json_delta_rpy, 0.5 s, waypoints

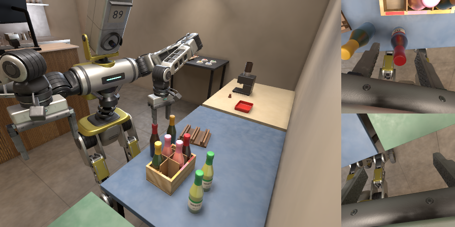R 359 -350 341, 0 0 -100, 0 -100 0, 110. L 344 77 234, 0 0 -100, -15 -99 0, 60. Base. Camera 847 -430 663, -58 65 -49, 73 68 4

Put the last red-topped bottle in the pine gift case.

{"right": {"position": {"x": 0.2, "y": -0.2, "z": -0.2}}, "left": {"position": {"x": -37.0, "y": -6.5, "z": -12.8}, "rotation": {"roll": -0.2, "pitch": 0.2, "yaw": 0.0}}}
